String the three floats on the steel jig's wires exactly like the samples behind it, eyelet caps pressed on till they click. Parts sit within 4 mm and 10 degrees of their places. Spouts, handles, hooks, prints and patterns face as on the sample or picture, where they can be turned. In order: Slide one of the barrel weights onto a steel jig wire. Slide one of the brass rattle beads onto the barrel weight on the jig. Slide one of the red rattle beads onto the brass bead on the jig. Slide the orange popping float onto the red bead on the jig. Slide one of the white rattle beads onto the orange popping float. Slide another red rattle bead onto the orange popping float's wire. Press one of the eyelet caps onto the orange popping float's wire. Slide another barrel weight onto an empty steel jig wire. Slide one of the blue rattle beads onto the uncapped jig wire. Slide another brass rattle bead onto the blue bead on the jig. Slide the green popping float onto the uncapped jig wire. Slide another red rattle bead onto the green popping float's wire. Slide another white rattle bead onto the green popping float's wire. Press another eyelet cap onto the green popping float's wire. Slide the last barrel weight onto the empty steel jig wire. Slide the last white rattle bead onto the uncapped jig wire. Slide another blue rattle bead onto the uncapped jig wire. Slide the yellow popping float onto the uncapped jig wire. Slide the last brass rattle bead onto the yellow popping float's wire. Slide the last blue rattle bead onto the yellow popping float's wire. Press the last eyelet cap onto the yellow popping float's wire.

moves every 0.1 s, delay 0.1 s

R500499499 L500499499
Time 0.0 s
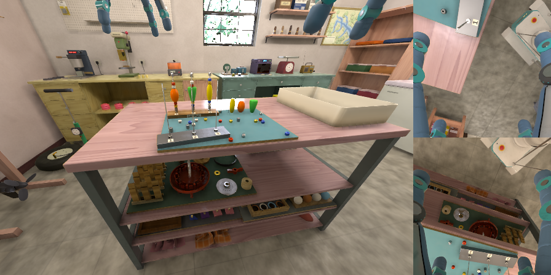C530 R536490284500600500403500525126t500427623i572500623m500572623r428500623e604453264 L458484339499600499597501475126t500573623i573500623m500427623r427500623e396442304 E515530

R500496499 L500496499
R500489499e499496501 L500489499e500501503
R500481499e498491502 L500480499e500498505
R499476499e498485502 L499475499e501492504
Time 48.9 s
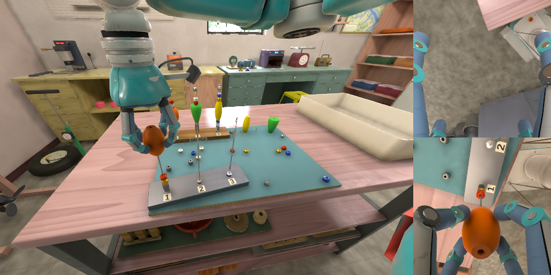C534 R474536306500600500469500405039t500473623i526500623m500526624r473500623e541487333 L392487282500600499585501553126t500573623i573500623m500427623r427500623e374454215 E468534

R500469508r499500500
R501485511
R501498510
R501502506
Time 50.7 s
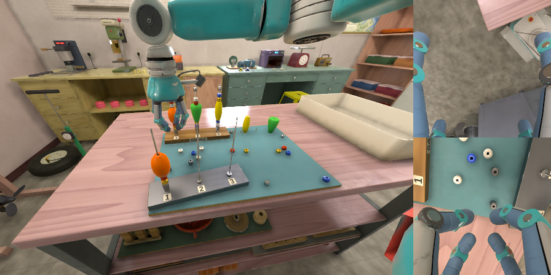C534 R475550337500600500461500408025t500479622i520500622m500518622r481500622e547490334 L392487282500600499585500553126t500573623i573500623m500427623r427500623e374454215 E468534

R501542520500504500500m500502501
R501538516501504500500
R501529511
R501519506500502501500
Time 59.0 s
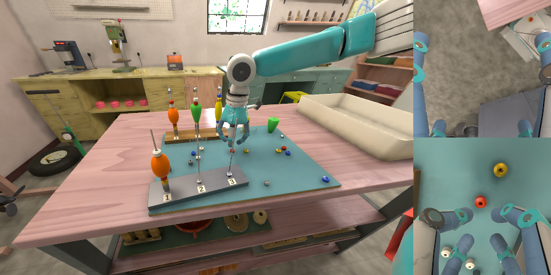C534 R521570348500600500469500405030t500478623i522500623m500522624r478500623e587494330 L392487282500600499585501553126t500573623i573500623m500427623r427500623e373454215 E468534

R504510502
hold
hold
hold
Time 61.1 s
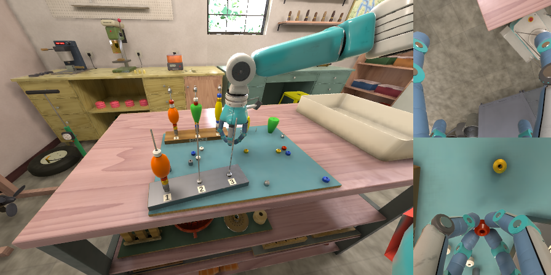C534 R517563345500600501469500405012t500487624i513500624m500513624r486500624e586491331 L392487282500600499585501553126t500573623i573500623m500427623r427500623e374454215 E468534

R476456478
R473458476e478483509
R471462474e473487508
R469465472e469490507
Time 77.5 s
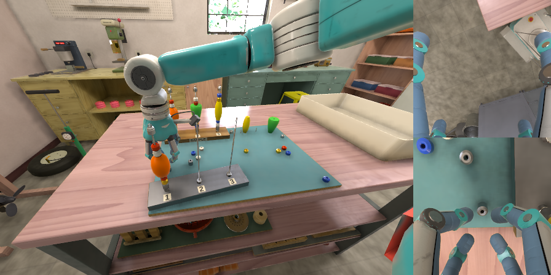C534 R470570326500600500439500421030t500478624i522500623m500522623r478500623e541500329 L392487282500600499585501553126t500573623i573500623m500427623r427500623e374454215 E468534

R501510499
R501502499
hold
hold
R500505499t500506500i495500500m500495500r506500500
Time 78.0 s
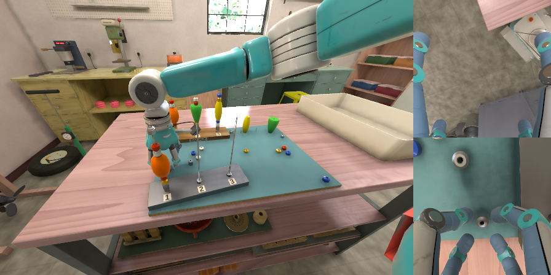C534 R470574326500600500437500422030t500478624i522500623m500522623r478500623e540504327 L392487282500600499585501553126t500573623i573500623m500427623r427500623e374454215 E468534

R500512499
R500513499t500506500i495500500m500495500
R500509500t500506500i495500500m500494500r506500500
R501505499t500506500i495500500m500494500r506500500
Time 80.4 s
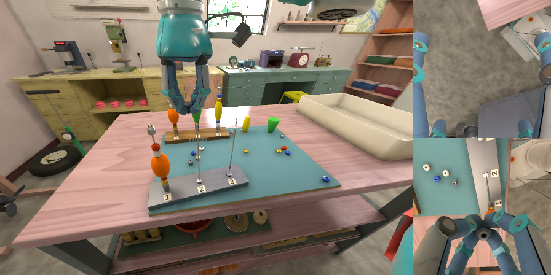C534 R492525314500600500437500422011t500489624i513500623m500514624r488500624e560480337 L392487282500600499585500553126t500573623i573500623m500427623r427500623e374454215 E468534

hold
Ri496501498r504501499
hold
R501500499
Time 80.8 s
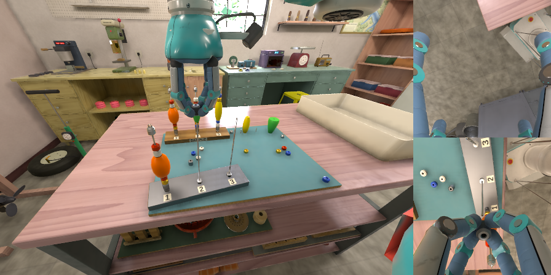C534 R494526312500600500437500422011t500489624i513500623m500514624r488500624e562480337 L392487282500600499585500553126t500573623i573500623m500427623r427500623e374454215 E468534

R501505500
R501510500
R501511500
R501510499i496501499r504501498
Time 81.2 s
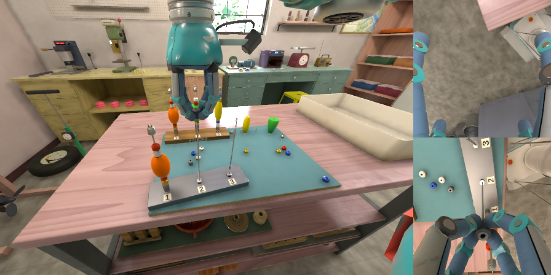C534 R494529313500600500437500422011t500489624i513500623m500514624r488500624e562482337 L392487282500600499585501553126t500573623i573500623m500427623r427500623e374454215 E468534

R500512499i496501499r505501498
R500517499i496501499r505501498
R501525499i496501498r504501498
R501530500
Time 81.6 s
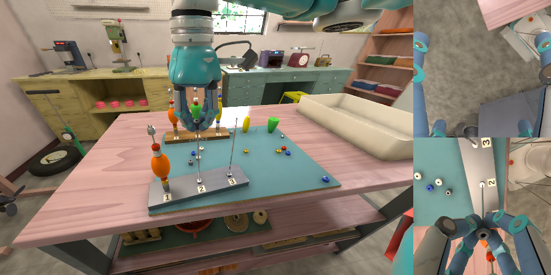C534 R494536313500600500437500422011t500489624i513500624m500514624r488500624e563487336 L392487282500600499585500553126t500573623i573500623m500427623r427500623e374454215 E468534

R501527499i496501498r504501498
R500520499i496501498r504501498
R500510499i496501498r504501498
Ri496501498r504501498
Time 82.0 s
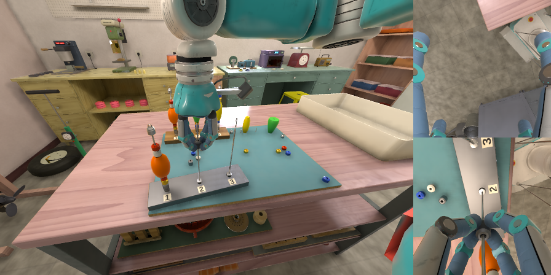C534 R494546313500600500437500422011t500489624i513500623m500514624r488500624e563491335 L392487282500600499585501553126t500573623i573500623m500427623r427500623e374454215 E468534

Ri496501498r504501498
Ri496501498r505501498
Rt500503498i497501498m500496498r503501498
R501499499t500501500i499500500m500499500r501500500
R501498499t500499500i501500500m500501500r499500500
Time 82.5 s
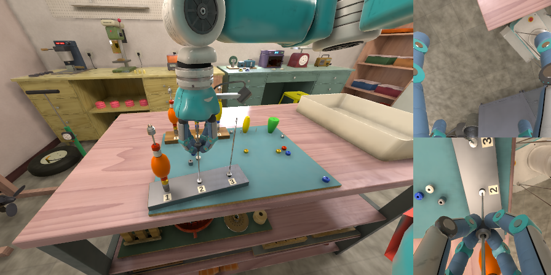C534 R494547313500600500437500422011t500489624i513500623m500514624r487500624e563492335 L392487282500600499585501553126t500573623i573500623m500427623r427500623e374454215 E468534

R501490500t500498500i502500500m500502500r498500500
R500479500t500497500i503500500m500503500r497500500
R500467499t500495500i505500500m500504500r495500500
R501460499t500490499i509500500m500508499r491500499
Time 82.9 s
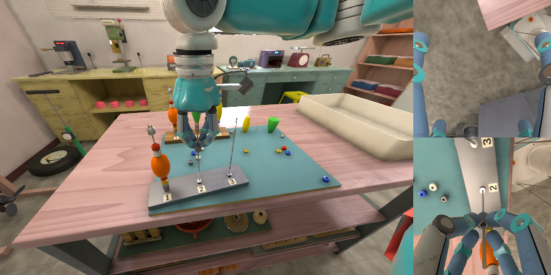C534 R494542313500600500437500422016t500487624i515500623m500516624r485500624e563490335 L392487282500600499585501553126t500573623i573500623m500427623r427500623e374454215 E468534

R505463501i506500500m500506499r493500499
R512470503m500504499
R524478506t500498500m500501500r498500500
R536485509
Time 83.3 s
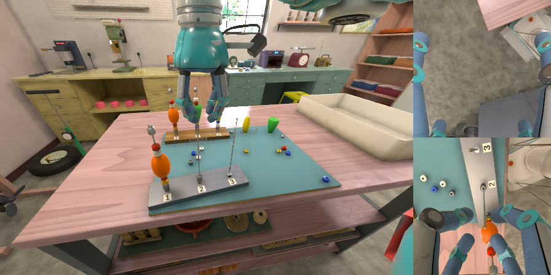C534 R500527315500600500437500422031t500478623i521500623m500522623r478500623e568480337 L392487282500600499585500553126t500573623i573500623m500427623r427500623e374454215 E468534

R546494510
R551502511
R553508510
R552513509e557485478
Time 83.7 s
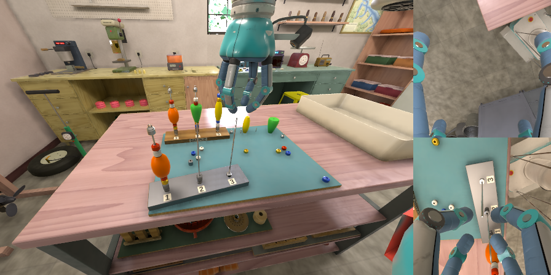C534 R521527319500600500437500422030t500478624i521500623m500522623r478500623e592476332 L392487282500600499585500553126t500573623i573500623m500427623r427500623e374454215 E468534

R551516508e553485474
R550519507e550485470
R549522505
R548525503
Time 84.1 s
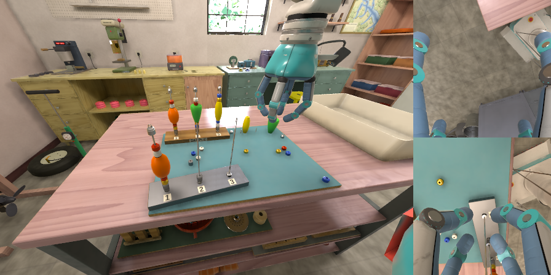C534 R540535323500600500437500422030t500478624i521500623m500522623r478500623e609471323 L392487282500600499585500553126t500573623i573500623m500427623r427500623e374454215 E468534

R546526502
R545529501
R544532499
R543533497
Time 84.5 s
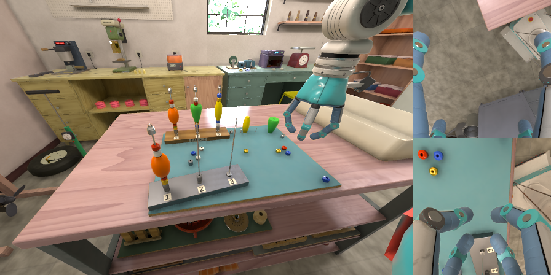C534 R560547324500600500438500422030t500478624i521500623m500522623r478500623e622463310 L392487282500600499585500553126t500573623i573500623m500427623r427500623e374454215 E468534

R540535494
R536537492
R532537490
R528535489
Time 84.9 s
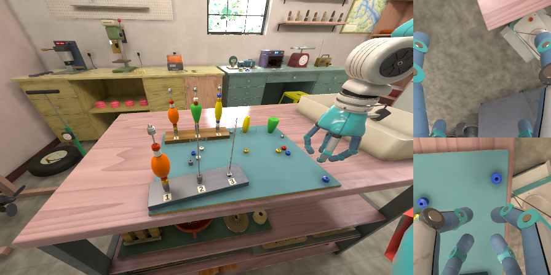C534 R578565321500600500438500422030t500478624i521500623m500522623r478500623e627461304 L392487282500600499585500553126t500573623i573500623m500427623r427500623e374454215 E468534

R520527490
R513518492
R506509496
R502502499
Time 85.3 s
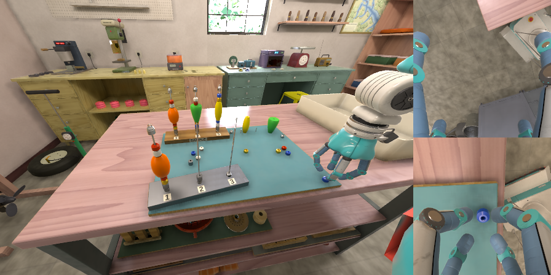C534 R584574317500600500438500422030t500478624i521500623m500522623r478500623e628465303 L392487282500600499585500553126t500573623i573500623m500427623r427500623e373454215 E468534

hold
hold
R500506499t500506500i494500500m500495500r505500500
R499513499
R499513499t500506500m500495500r505500500
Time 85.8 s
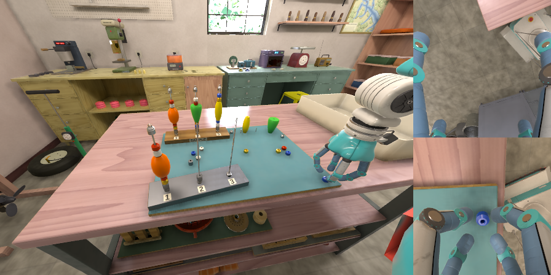C534 R584576317500600500438501422029t500479624i521500624m500521623r479500623e628466304 L392487282500600499585500553126t500573623i573500623m500427623r427500623e374454215 E468534

R500509500t500506500i494500500m500494500r506500500
R500505500t500506500i494500500m500494500r505500500
R500501499t500506500i494500500m500494500r506500500
Rt500507499i493500499m500494499r506500499
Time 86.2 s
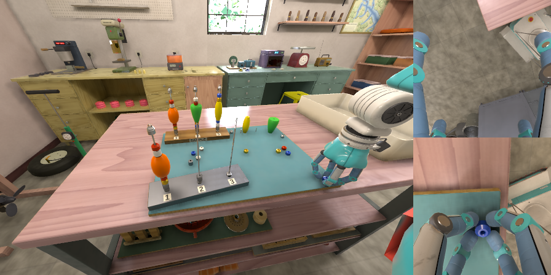C534 R584580317501600500437501422014t500487624i514500624m500514624r485500624e628471304 L392487282500600499585500553126t500573623i573500623m500427623r427500623e374454215 E468534

Rt500502499i497500499m500498499r502500499
R499496500t500503498i496500498m500496498r502500499
R499492500
R496487503r502500499
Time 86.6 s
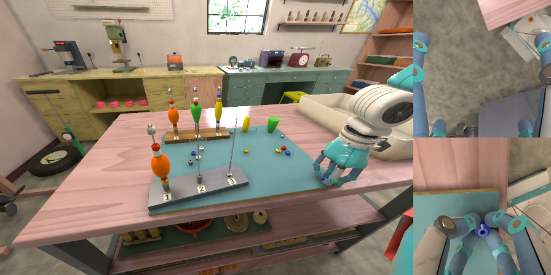C534 R584579318500600500437500422012t500488624i513500624m500514624r486500624e628469304 L392487282500600499585501553126t500573623i573500623m500427623r427500623e374454215 E468534

R491481507
R482473512
R473467513
R468463511
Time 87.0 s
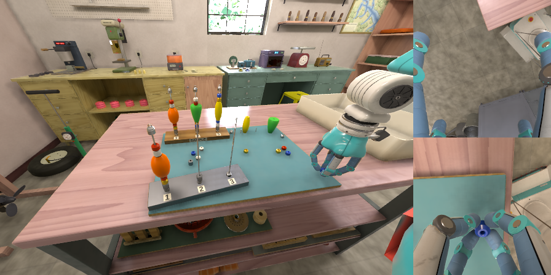C534 R578570321500600500438501422012t500488624i513500624m500514624r486500624e626465305 L392487282500600499585501553126t500573623i573500623m500427623r427500623e373454215 E468534

R464461507
R462460503
R460461500
R459463498
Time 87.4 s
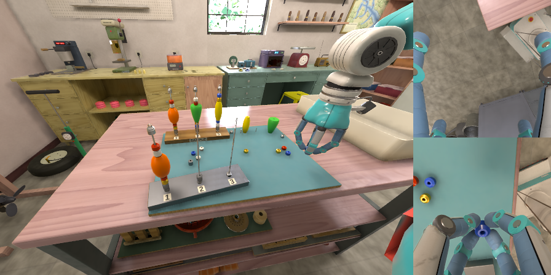C534 R562554324500600501437501422012t500488624i513500624m500514624r486500624e623465310 L392487282500600499585501553126t500573623i573500623m500427623r427500623e374454215 E468534

R459464496e481509521
R458466494e475510525
R457467493
R456469492
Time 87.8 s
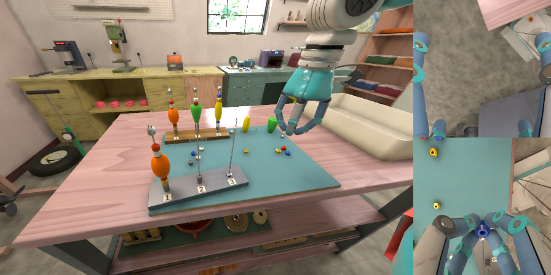C534 R546541322500600500438501422012t500488624i513500624m500514624r486500624e616468317 L392487282500600499585501553126t500573623i573500623m500427623r427500623e373454215 E468534

R455471491
R453474490
R451477488
R450482488
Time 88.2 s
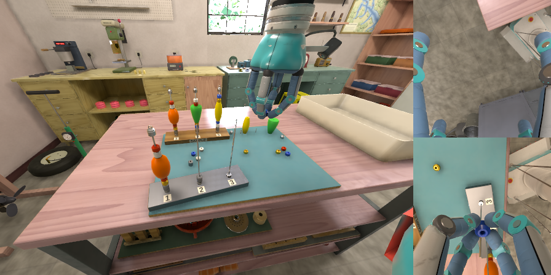C534 R526529319500600500438500422012t500488624i513500624m500514624r486500624e598475329 L392488282500600499585501553126t500573623i573500623m500427623r427500623e373455215 E468534

R450488489
R452497490
R456505491
R467509494
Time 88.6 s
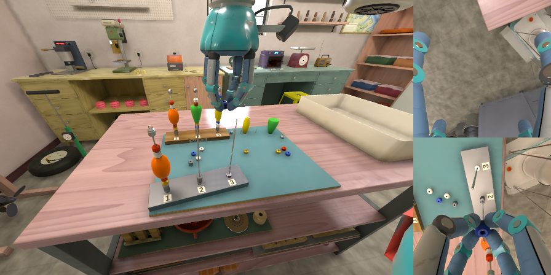C534 R505524314500600500437500422012t500488624i513500624m500514624r486500624e573478337 L392488282500600499585501553126t500573623i573500623m500427623r427500623e373455215 E468534

R479509496
R491505498
R498501499
hold
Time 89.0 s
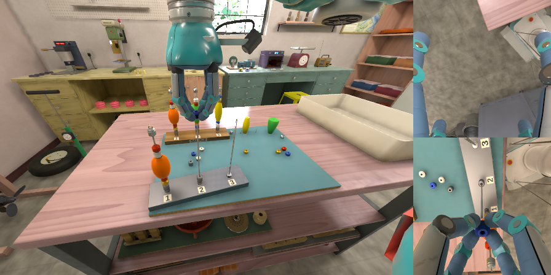C534 R494528312500600500437500422012t500488624i513500624m500514624r486500624e562482337 L392488282500600499585501553126t500573623i573500623m500427623r427500623e374455215 E468534

hold
R502503500
R502506500
R502508499
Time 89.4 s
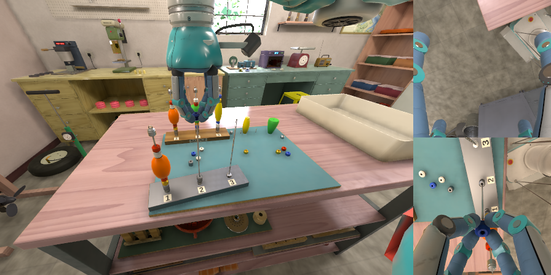C534 R494529313500600500437500422012t500488624i513500624m500514624r486500624e562483337 L392488282500600499585500553126t500573623i573500623m500427623r427500623e374455215 E468534

R501508499
R500512499e501504500
R500518499
R501524499
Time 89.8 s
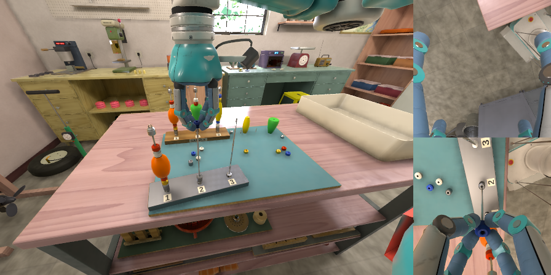C534 R494535313500600500437500422012t500488624i513500624m500514624r486500624e563485336 L392487282500600499585501553126t500573623i573500623m500427623r427500623e374455215 E468534

R501529499
R501527499
R501520499
R500510499
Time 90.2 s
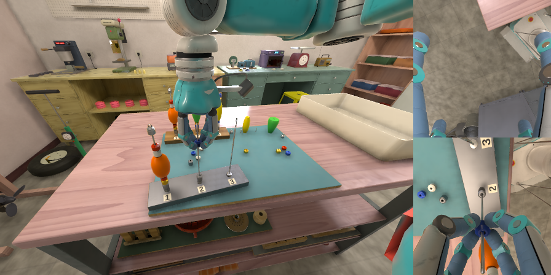C534 R494545313500600500437500422012t500488624i513500624m500514624r486500624e563490335 L392487282500600499585501553126t500573623i573500623m500427623r427500623e374454215 E468534

hold
R501499499
hold
Rt500502499i498500499m500497499
R500499499t500501500i499500500m500499500r501500500
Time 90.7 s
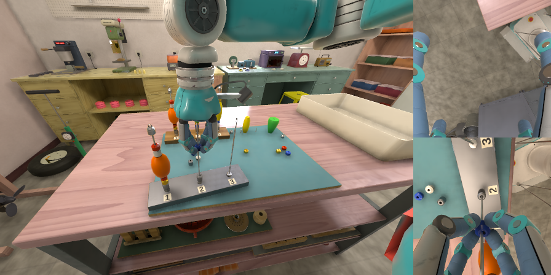C534 R494547312500600500437500422012t500488624i513500624m500514624r486500624e563491335 L392487282500600499585501553126t500573623i573500623m500427623r427500623e374454215 E468534

R500498499t500499500i501500500m500501500r499500500
R501491499t500498500i502500500m500502500r498500500
R501480500t500496500i504500500m500504500r496500500
R500469500t500495500i505500500m500505500r495500500
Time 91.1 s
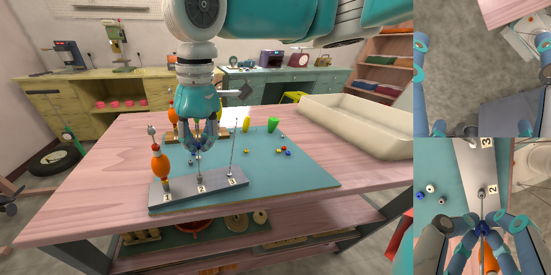C534 R495545312500600500437500422015t500487624i514500624m500515624r485500624e563491335 L392487282500600499585501553126t500573623i573500623m500427623r427500623e374454215 E468534

R500463500t500491499i508500499m500507499r492500499
R503465501t500494499m500505499r495500499
R507471505i504500499
R515478512r499500500
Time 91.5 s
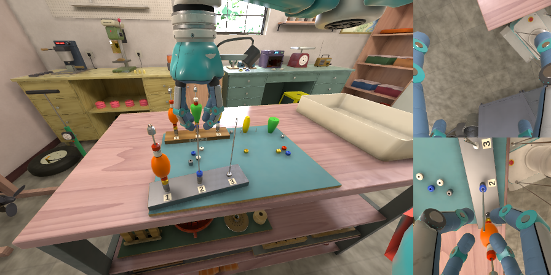C534 R496530314500600500437500422029t500479623i521500623m500522623r479500623e564482337 L392487282500600499585500553126t500573623i573500623m500427623r427500623e374454215 E468534

R524485520
R532495527
R536505531
R536515531
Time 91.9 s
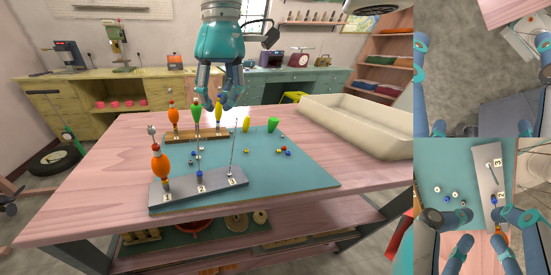C534 R506527323500600500437500422030t500478623i522500623m500522623r478500623e575478336 L392487282500600499585500553126t500573623i573500623m500427623r427500623e374454215 E468534

R535522530
R532529527
R529534525
R525538521
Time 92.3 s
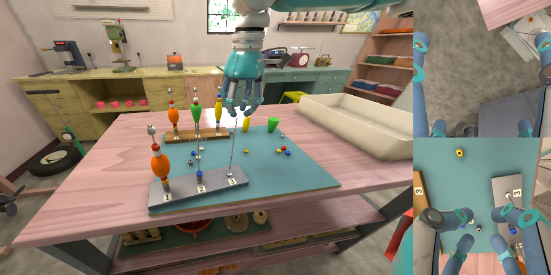C534 R520538336500600500437500422030t500478623i522500623m500522623r478500623e591479332 L392487282500600499585500553126t500573623i573500623m500427623r427500623e374454215 E468534

R523541519
R520544516
R517545514
R514544512
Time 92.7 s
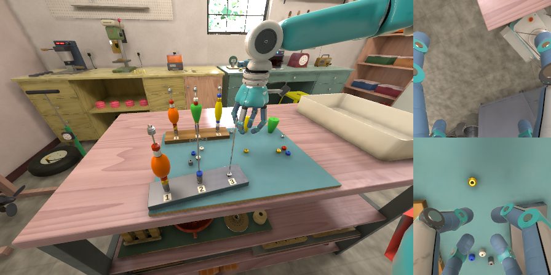C534 R530557344500600500437500422030t500478623i522500623m500522623r478500623e598485328 L392487282500600499585500553126t500573623i573500623m500427623r427500623e374454215 E468534

R511540509
R508531505
R505521503
R502510501
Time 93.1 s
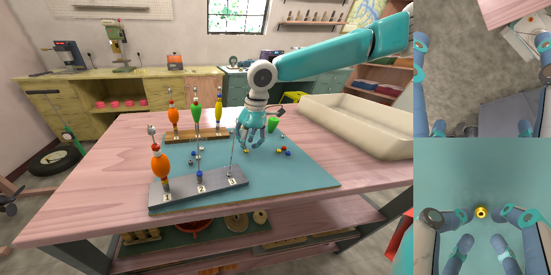C534 R534574348500600500437500422030t500478623i522500623m500522623r478500623e598494326 L392487282500600499585501553126t500573623i573500623m500427623r427500623e374454215 E468534

hold
hold
hold
hold
R501505500t500504500i496500500m500495500r504500500
